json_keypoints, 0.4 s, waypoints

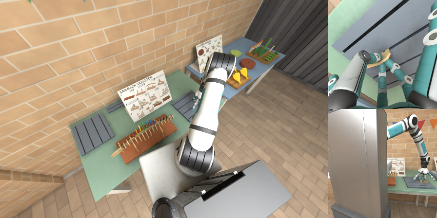R 481 -405 57, 1 0 -100, 97 25 1, 9, tips 0 -13 146, 112 -37 129, 8 10 147, -7 9 147, -112 -36 129. Base. Camera 7 154 913, 51 -23 -83, -41 -91 0
{"arm": {"points": [480.4, -405.2, 176.9, 466.9, -408.5, 56.8, 495.1, -401.3, 57.0], "thumb": [0.0, -13.3, 146.4], "index": [112.4, -36.8, 129.0], "middle": [7.8, 10.2, 147.0], "ring": [-6.7, 9.2, 146.6], "little": [-112.5, -36.3, 129.3]}, "base": [0.0, 0.0, 0.000]}

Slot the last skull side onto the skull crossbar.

{"arm": {"points": [480.2, -405.1, 177.1, 471.1, -407.4, 57.0, 490.5, -402.4, 57.2], "thumb": [0.0, -10.8, 146.5], "index": [111.7, -36.4, 129.5], "middle": [2.3, 2.7, 148.2], "ring": [-4.4, 6.1, 145.9], "little": [-112.5, -36.2, 129.2]}}
